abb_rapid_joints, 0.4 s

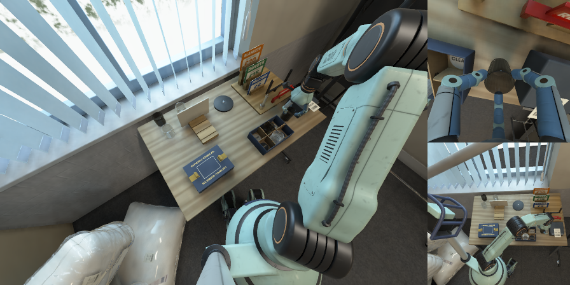R joints 25 37 89 5 46 46, 476 -235 74, -1 0 -100, 27 -96 0, 48, tips 0 -30 146, 28 17 146, -29 16 146. Torso joints 226. Base. Camera 35 206 690, 42 -3 -91, -7 -100 0
MoveAbsJ [25.1,36.8,89.3,5.4,45.9,46.0], vmax, fine, tool0;
g_MoveTo 48.0;
Set_thumb [0.0,-30.3,146.1];
Set_index [27.8,17.1,146.2];
Set_middle [-28.8,16.4,146.1];
Set_torso [225.6];
Set_base [0.0,0.0,0.0];

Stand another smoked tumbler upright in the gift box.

MoveAbsJ [25.3,33.4,88.8,5.1,49.8,46.2], vmax, fine, tool0;
g_MoveTo 33.4;
Set_thumb [0.0,-14.3,140.0];
Set_index [7.6,4.8,136.9];
Set_middle [-8.4,4.9,137.6];
